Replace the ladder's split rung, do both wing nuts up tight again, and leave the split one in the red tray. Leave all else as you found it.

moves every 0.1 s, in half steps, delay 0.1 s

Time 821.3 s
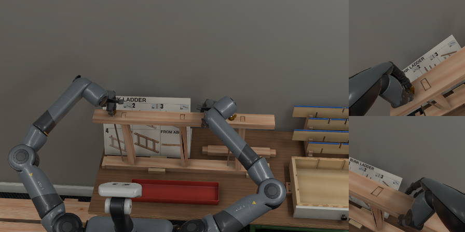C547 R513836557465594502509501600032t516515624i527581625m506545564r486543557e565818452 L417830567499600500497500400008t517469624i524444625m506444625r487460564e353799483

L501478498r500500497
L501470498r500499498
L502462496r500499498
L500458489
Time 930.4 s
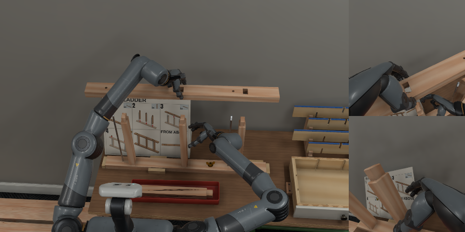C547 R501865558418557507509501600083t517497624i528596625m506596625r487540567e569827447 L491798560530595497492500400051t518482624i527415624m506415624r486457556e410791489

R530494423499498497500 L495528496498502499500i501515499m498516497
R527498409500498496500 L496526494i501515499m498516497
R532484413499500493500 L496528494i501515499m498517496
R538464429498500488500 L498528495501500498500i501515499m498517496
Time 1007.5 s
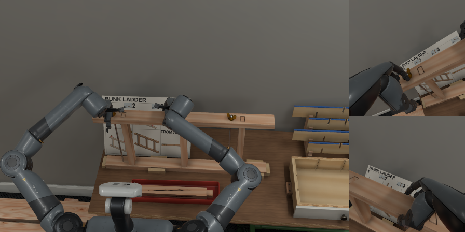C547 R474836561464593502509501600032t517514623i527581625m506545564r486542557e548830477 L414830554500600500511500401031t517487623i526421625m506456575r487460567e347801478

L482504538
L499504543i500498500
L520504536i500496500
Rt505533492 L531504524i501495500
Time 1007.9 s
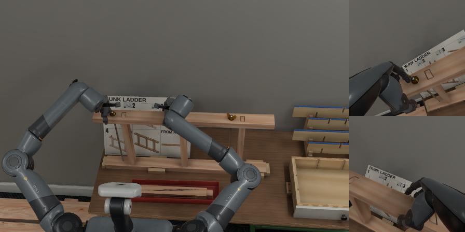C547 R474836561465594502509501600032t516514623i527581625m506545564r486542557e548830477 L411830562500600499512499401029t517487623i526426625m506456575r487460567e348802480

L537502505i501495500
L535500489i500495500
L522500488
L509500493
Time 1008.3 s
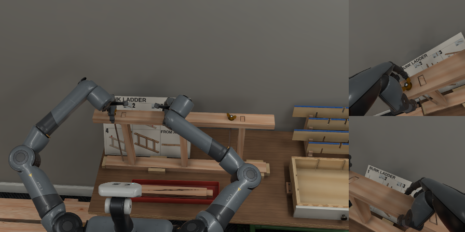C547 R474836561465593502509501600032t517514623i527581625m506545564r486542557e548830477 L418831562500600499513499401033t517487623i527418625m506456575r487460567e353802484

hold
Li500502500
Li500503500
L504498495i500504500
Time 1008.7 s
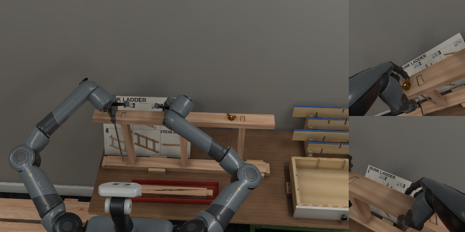C547 R474836561465593502509501600032t517514623i527581625m506545564r486542557e548830477 L419831562500600499512499401033t517487623i527417625m506456575r487460567e353801484

L506498492
L507498488i500505500
L505498487
L503500488i500505500
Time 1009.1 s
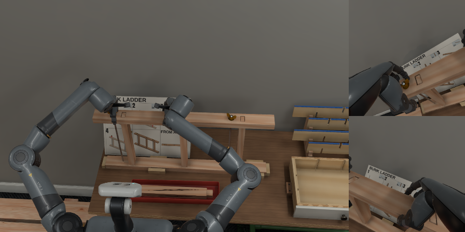C547 R474836561465593502509501600032t517514623i527581625m506545564r486542557e548830477 L420830560500600499512499401033t517487623i527419625m506456575r487460567e353801484

L501500487
L499500487i500506499
L497500486
L497500486
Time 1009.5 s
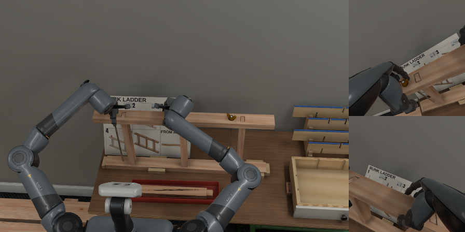C547 R474836561465593502509501600032t517514623i527581625m506545564r486542557e548830477 L420830558500600499512500401033t517487623i527418625m506456575r487460567e352801483

L495498487i499507500
L493498486i499508500
R500500500 L502500501i499510500
hold
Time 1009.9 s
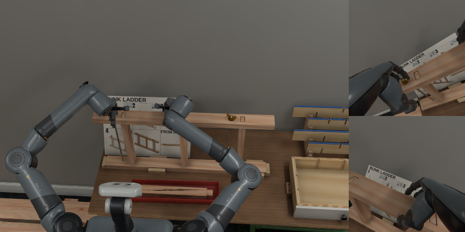C547 R474836560464593502509501600033t517513623i527580625m506545564r486542557e548830477 L419830556500600500512500401034t517487623i527416625m506456575r487460567e350801482

Li499510499
hold
Li499506499
hold
hold
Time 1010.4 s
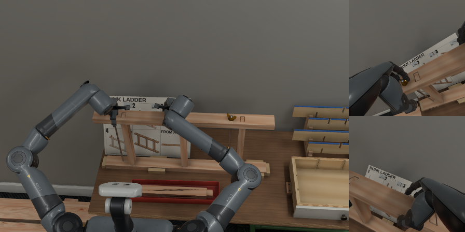C547 R474836561464593502509501600033t517513623i527580625m506545564r486542557e548830477 L420830557500600499512499401031t517487623i526422625m506456575r487460567e351801482

L490498487
L482496480500498500500
L484498482i499506499
hold
L490498498
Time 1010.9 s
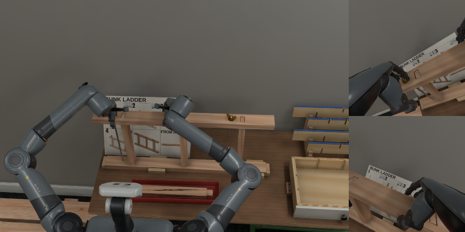C547 R474836560464593502508501600033t517513624i527579625m506545564r486542557e548830477 L419830555500600500512500401033t517487623i527418625m506456575r487460567e349801481

Li499510500
hold
Li499511499
L489498495i499511499
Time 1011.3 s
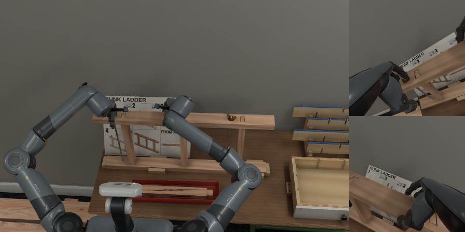C547 R474836560464593502508501600033t517513624i527580625m506545564r486542557e548830477 L419830555500600499512499401033t517487623i527418625m506456575r487460567e349801481

Li499511499
L486498496i499511499
L484498496i499512499
hold
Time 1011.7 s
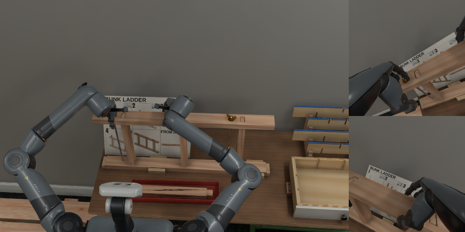C547 R474836560464593502508501600033t517512624i526579625m506545564r486542557e548830477 L418830554500600499511499401033t517487623i527419625m506456575r487460567e349801480

hold
Rt504535492i498471492 Li499512498
hold
Li499513498
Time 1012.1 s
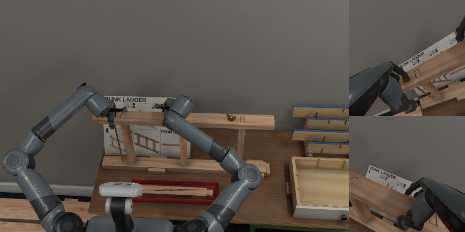C547 R473836560464593502508501600033t517512624i526579625m506545564r486542557e548830477 L418830554500600499511499401032t517487623i527419625m506456575r487460567e348801480

L492500499
L497498501
L504498506
L509496510
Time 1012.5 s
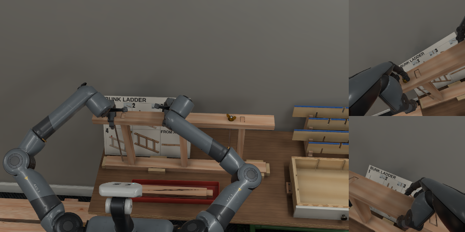C547 R473836560464593502508501600033t517512624i526579625m506545564r486542557e548830477 L418830554500600499512499401031t517487623i526422625m506456575r487460567e349801480

L507486509i499506499
R501500498500500500500t504536491 L508474508i500501500
L506462502i501492501
L503456499i501490501
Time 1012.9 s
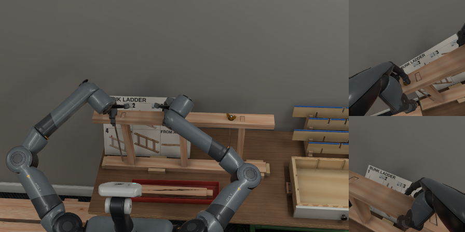C547 R473836561464593501509502600033t517513624i527580625m506545564r486542557e548830477 L420827556500600499513499401026t517487623i526431623m506456575r487460567e352800482

L503462499i501491501
L500474500
L500486500
L500494500
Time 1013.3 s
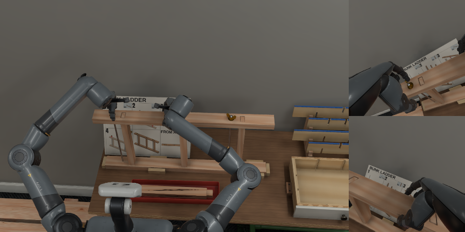C547 R473836561464593502509502600032t517514623i527580625m506545564r486542557e548830477 L420820556500600499513499401031t517487623i526421625m506456575r487460567e354798483

hold
hold
Rt503526495i498476495 L500496496t500502500i500498500
Rt501509499i499492499 L499492493t500508500i501492500
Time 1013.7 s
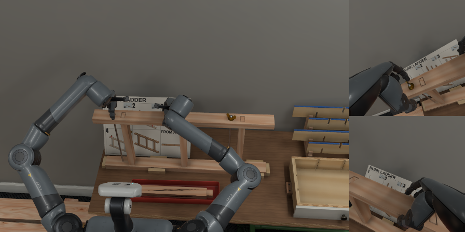C547 R473836561464593502509502600032t517514623i527580625m506545564r486542557e548830477 L420819557500600499513499401032t517487623i527420625m506456575r487460567e354798483

R501498498t500499500i500501500 L498484488t500513500i501487500
L498476484t500512500i501489500
Rt500498500i500501500 L498472478501500498500
R501494498t500498500i500501500 L497472471502502496500
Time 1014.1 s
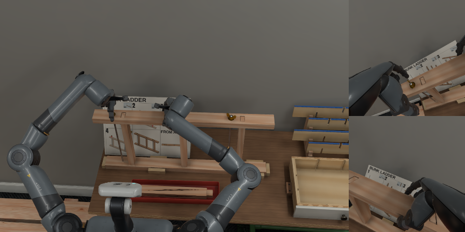C547 R474836561465593502509502600036t517512623i527584625m506545564r486542557e548830477 L420815554500600499513499401051t517499623i528408625m506456575r487460567e354797482

R500484500t500493500i500504500m500500502r500499501 L496476464505502493500i500499500
R498470499t500489500i501510500m500499505r500499505 L493480460506502490500
R498456499t500486500i501515500m500500506r500498506 L491486455506504485500
R502446496t500488500m500500506r500499506 L492488451508506482500
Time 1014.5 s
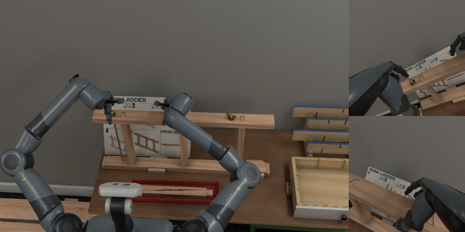C547 R474831560464593502509501600047t517504624i528591625m506544567r487541560e547828477 L419810546506600503511503401053t517501623i528407625m506456575r487460567e349796477

R511446483502502501500i500504500m500500505r500499505 L491488449510506480500
R525450467504502500500i500499500m500499504 L491488449510506482500
R539456447504502500500r500500502 L493488449510506482500
R551462430506504500500m500500502 L495490455509504484500
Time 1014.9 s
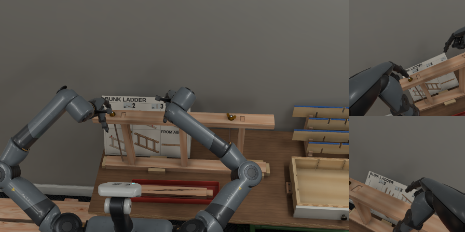C547 R477820556465593504510499600060t516494624i528598625m506544574r487540566e548824476 L418808535520597511508509401053t517501623i528406625m506456575r487460567e339799468

R554466421506504500500t500501500 L496492464505504487500
R556466422507504499500e557486424 L497494475504504491500
R556466422507504499500e550480421 L498498488502502494500
R556466422506504500500 L498500495
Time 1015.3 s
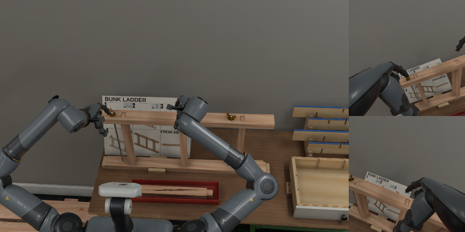C547 R489813539465593511513493599060t517495624i528598625m506544575r487540566e560822463 L417806529529595515506514401053t517501623i528406625m506456575r487460567e333801459

R554468423506504500500
R551470428506504500500
R537476446
R523484464500502500500
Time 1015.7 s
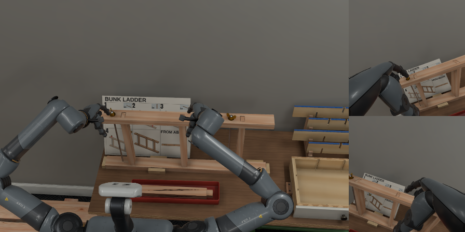C547 R501806524465592518517487598059t517495624i528598625m506544575r487540566e569819443 L417806528529594515506514401053t517501623i528406625m506456575r487460567e332801458

R511494485
R503500497500500500500
hold
hold
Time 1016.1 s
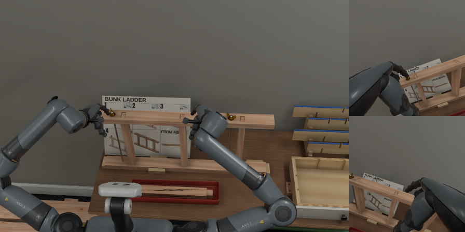C547 R502805521465592518517487598059t517495624i528598625m506544575r487540566e570817436 L417806528529594515506514401053t517501623i528406625m506456575r487460567e332801458

L500498500
hold
hold
hold
hold
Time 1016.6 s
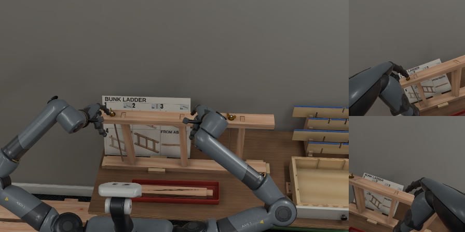C547 R502805521465592518517487598059t517495624i528598625m506544575r487540566e570817436 L417806528529594515506514401053t517501623i528406625m506456575r487460567e332801458

hold
hold
hold
hold
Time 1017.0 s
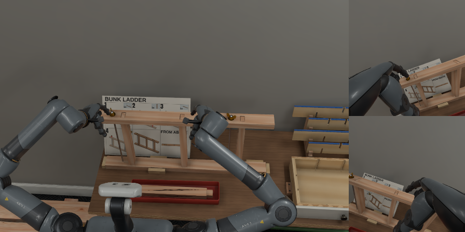C547 R503805521465592518517487598059t517495624i528598625m506544575r487540566e570817436 L417806528529594515506514401053t517501623i528406625m506456575r487460567e332801458

done
